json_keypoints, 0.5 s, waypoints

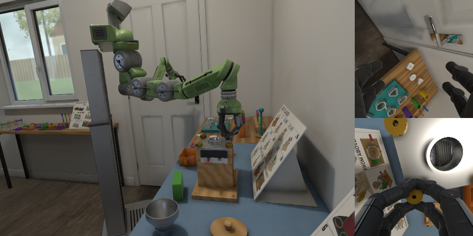R 435 -647 193, 1 0 -100, -76 65 -1, 0, tips 19 0 144, 18 6 147, -18 5 145, -18 -4 145. L 513 430 328, 52 27 -81, 72 38 59, 98, tips 19 57 147, 18 -57 147, -18 -57 147, -18 57 147. Base. Camera 49 -1425 466, 21 95 -21, 97 -24 -8
{"right": {"points": [433.9, -646.2, 313.0, 442.1, -653.1, 193.1, 426.9, -640.1, 192.9], "thumb": [19.3, -0.4, 144.3], "index": [18.4, 6.0, 146.8], "middle": [-18.4, 5.1, 145.1], "ring": [-18.4, -3.7, 144.6]}, "left": {"points": [450.5, 396.6, 425.3, 554.8, 451.9, 362.7, 470.6, 407.2, 293.6], "thumb": [18.8, 57.0, 146.6], "index": [18.4, -56.7, 146.9], "middle": [-18.4, -56.6, 147.0], "ring": [-18.4, 56.7, 146.7]}, "base": [0.0, 0.0, 0.000]}

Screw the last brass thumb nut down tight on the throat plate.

{"right": {"points": [433.2, -647.8, 314.0, 430.7, -657.2, 194.0, 437.5, -638.4, 194.1], "thumb": [18.7, 31.8, 117.9], "index": [18.4, -41.9, 103.3], "middle": [-18.4, -39.4, 104.9], "ring": [-18.4, 40.4, 104.6]}, "left": {"points": [450.5, 396.4, 426.0, 554.8, 451.5, 363.0, 470.2, 406.3, 294.1], "thumb": [18.8, 57.1, 146.5], "index": [18.4, -57.1, 146.9], "middle": [-18.4, -56.9, 147.0], "ring": [-18.4, 57.0, 146.7]}, "base": [-0.1, -0.1, -0.001]}
